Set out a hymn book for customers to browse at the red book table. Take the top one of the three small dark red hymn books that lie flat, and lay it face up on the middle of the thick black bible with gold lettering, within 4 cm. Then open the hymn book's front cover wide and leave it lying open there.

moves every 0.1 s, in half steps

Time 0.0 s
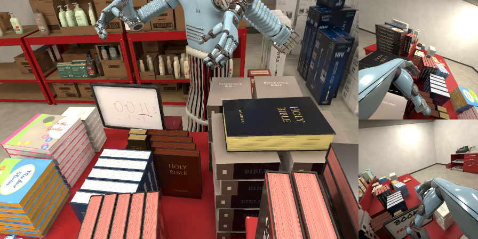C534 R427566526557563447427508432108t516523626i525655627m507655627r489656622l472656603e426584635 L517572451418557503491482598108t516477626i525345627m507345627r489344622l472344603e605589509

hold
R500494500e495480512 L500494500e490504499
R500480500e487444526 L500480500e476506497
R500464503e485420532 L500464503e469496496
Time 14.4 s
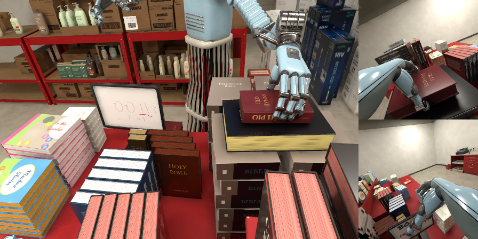C534 R427551526557563447427508432108t516523626i525655627m507655627r489656622l472656603e422553645 L559592393471596493505508600102t516468627i525349627m507348626r489348622l473347605e585582501

L500506500
L500506500
L500506500
L500506503m500505500
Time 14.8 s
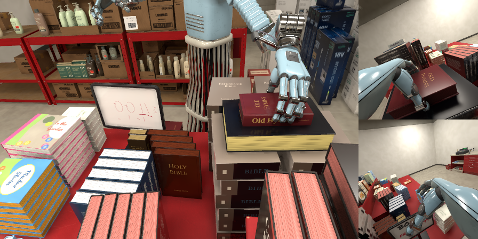C534 R427551526557563447427508432108t516523626i525655627m507655627r489656622l472656603e422553645 L559593392471596493505509599102t516468627i525349627m507348626r489348622l473347605e585583501

L500508503
L501512501
L500498500500500500500
L500496500503500500500
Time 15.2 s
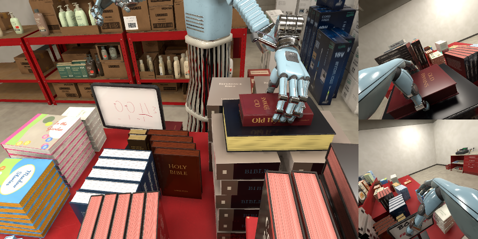C534 R427551526557563447427508432108t516523626i525655627m507655627r489656622l472656603e422553645 L559593393472596492505510599103t516467627i525349627m507348625r489347622l473346605e585584502

hold
L501498501501500501500
L500498503
hold
L500500500t501485501i500511503m500505501l499501501
L500500503501500501500t500493501i500505502m500502501r500501500
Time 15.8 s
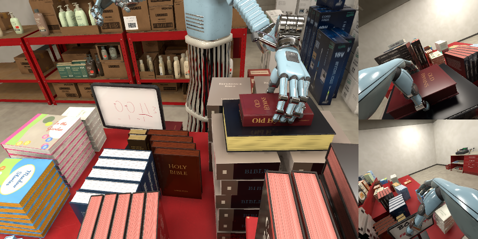C534 R427551526557563447427508432108t516523626i525655627m507655627r489656622l472656603e422553645 L559593393472596492505510599103t516467627i525349627m507348625r489347622l473346605e585583501

L500500503t500500499i500499500m500499500r500499500l500499500
Lt500503500i500498500m500497500r500497500l500499499
Lt500504500i500497500m500497500r500497500l500498498
Lr500497500
Lt500501500r500501500
Li500501500
Li500502500l499498498
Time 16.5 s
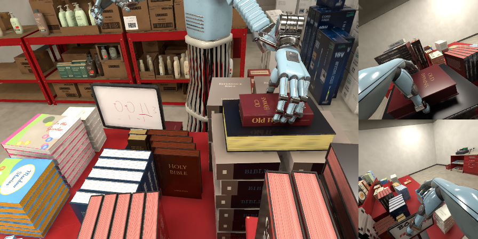C534 R427551526557563447427508432108t516523626i525655627m507655627r489656622l472656603e422553645 L559593393471595493505509599108t516472627i525345627m507344626r489345622l474346604e585583502

L501494501496498499500l499497498
L503486500489496498500l498497498
L503482503479494497500l499498498
L502482507473494494500t500502500m500501500l500502501
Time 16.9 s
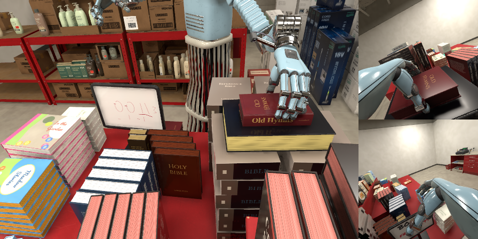C534 R427551526557563447427508432108t516523626i525655627m507655627r489656622l472656603e422553645 L559591392473595483502518598108t516472627i525347627m507344626r489345622l472344602e585586504

L502480510471494493500
L500478508471494493500
L499478507478496494500r500501500l499497498
L499476504487498496500m500501501
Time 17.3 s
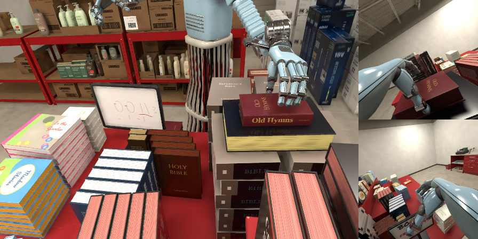C534 R427551526557563447427508432108t516523626i525655627m507655627r489656622l472656603e422553645 L560586393479591463500538593108t516474627i525347627m507345626r489345622l474349607e584593511

L499474501491498498500
L499474499494498500500
L500470494497500500500t501500500
L500466492
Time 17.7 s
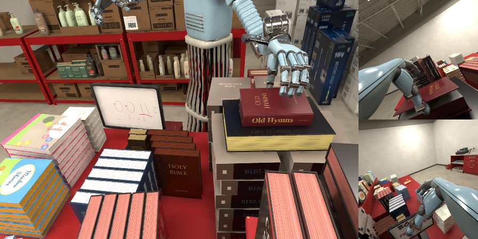C534 R427551526557563447427508432108t516523626i525655627m507655627r489656622l472656603e422553645 L560580393481589459499542591108t516474627i525347627m507346627r489346622l473346605e583592510

L501464487
L499460483
L497456476
L499456469t500499500
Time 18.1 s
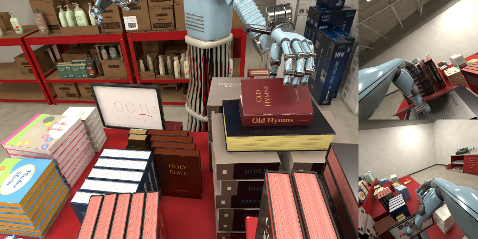C534 R427551526557563447427508432108t516523626i525655627m507655627r489656622l472656603e422553645 L559571389481589459499542591108t517474627i525347627m507346627r489346622l473346605e583587504

L498456460
L498458452
L497462443497498500500
L497468438494498500500
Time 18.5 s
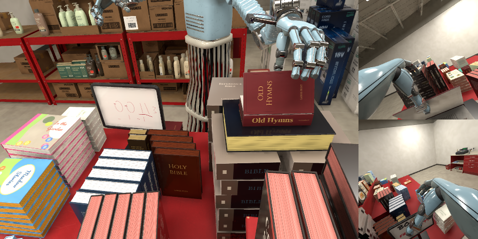C534 R427551526557563447427508432108t516523626i525655627m507655627r489656622l472656603e422553645 L559562378480589459499542591108t517474627i525347627m507346627r489346622l473346605e580576494

L495480434494498500500
L495490434494498500500
L494500438494500500500
L496508442t500501500
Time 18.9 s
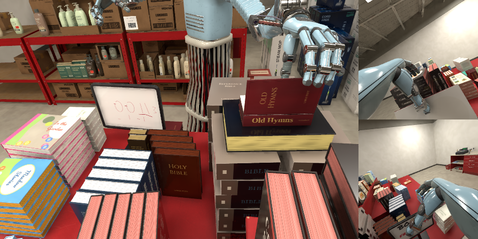C534 R427551526556563447427508432108t516523626i525655627m507655627r489656622l472656603e422553645 L558559365480588457499544590108t517474627i525347627m507346627r489346622l473346605e573564486

L498510455r500500501
L499510469m500501501
L498508482
hold
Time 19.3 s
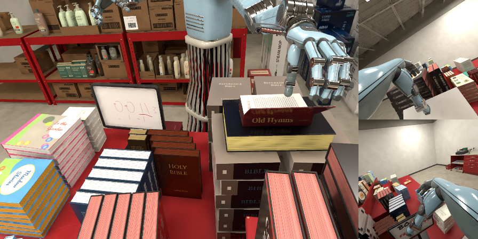C534 R427551526557563447427508432108t516523626i525655627m507655627r489656622l472656603e422553645 L557562355480587456499545589108t517474627i525347627m507347627r489346623l473346605e568556482

hold
hold
L501494517t500506499i500492497m500492496r500492496l499494495
L502486534t500516493i500483491m500483490r500483490l499487486
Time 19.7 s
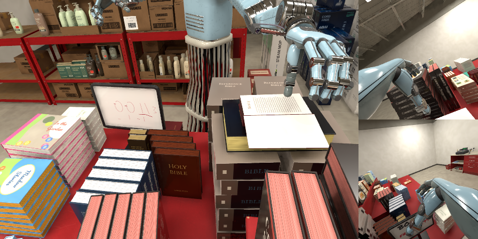C534 R427551526557563447427508432108t516523626i525655627m507655627r489656622l472656603e422553645 L557561356480587455499545589108t516475627i525345626m507346627r489345622l473345604e569558482

L505484551503500500500m500486492r500486492
L506484565506500500500m500490494r500490494l499491490
L505484578508502500500r500497498
L504486585511502499500
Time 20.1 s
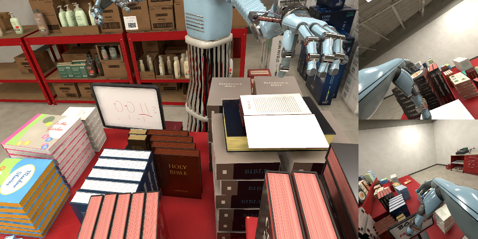C534 R427551526557563447427508432108t516523626i525655627m507655627r489656622l472656603e422553645 L558558370480589458499543590108t516490620i525330618m507330618r489329613l472335593e577569489

L506486589511502499500t500501499
L506488589511504499500t500501499
L505490586511504499500
L507490579511504499500
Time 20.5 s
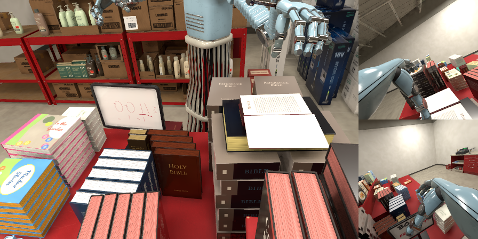C534 R427551526557563447427508432108t516523626i525655627m507655627r489656622l472656603e421553645 L560555390480591464500537593108t516491619i525330618m507330618r488329613l472334592e586576496

L505494569511504499500
L503494557510502498500
L502496542507502498500
L501498531506502500500
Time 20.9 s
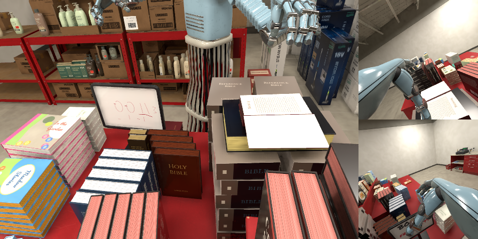C534 R427551526557563447427508432108t516523626i525655627m507655627r489656622l472656603e422553645 L561554403481593469501531595108t516491619i525330618m507330618r488329613l472334592e590578500

L501500517
hold
L500500500
hold
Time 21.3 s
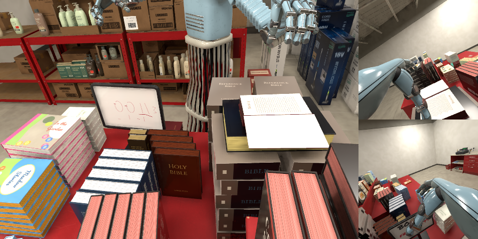C534 R427551526557563447427508432108t516523626i525655627m507655627r489656622l472656603e422553645 L561554405480594471502530595108t516491619i525330618m507330618r488329613l472334592e591578501

hold
hold
hold
hold
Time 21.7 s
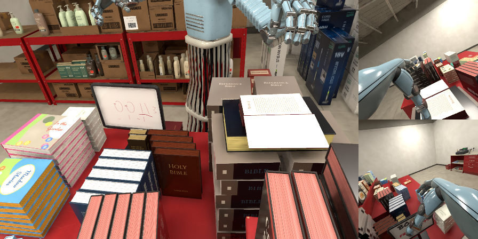C534 R427551526557563447427508432108t516523626i525655627m507655627r489656622l472656603e422553645 L561554405480594471502530595108t516491619i525330618m507330618r488329613l472334592e591578501

hold
hold
hold
hold
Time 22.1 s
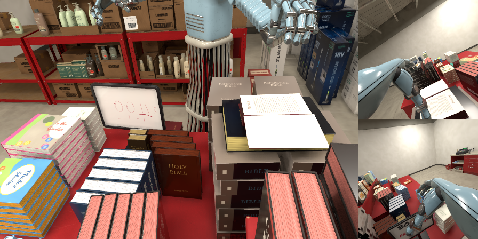C534 R427551526557563447427508432108t516523626i525655627m507655627r489656622l472656603e422553645 L561554405480594471502530595108t516491619i525330618m507330618r488329613l472334592e591578501

done
